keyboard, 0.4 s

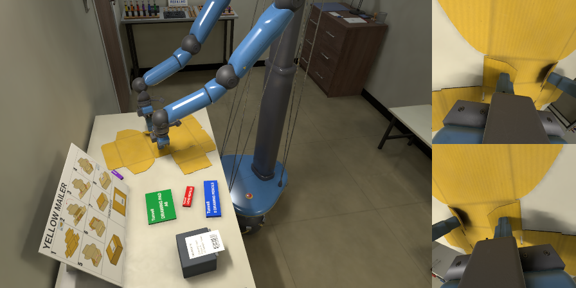R -319 898 1165, 16 94 -30, -43 34 83, 0. L -249 898 1029, -16 94 31, -43 -35 83, 0. Base. Camera 929, 1 65 76, 100 -2 0

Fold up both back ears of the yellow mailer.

R> a2 r52 w28 i2 j1 L> d22 r53 s18 k2 l1
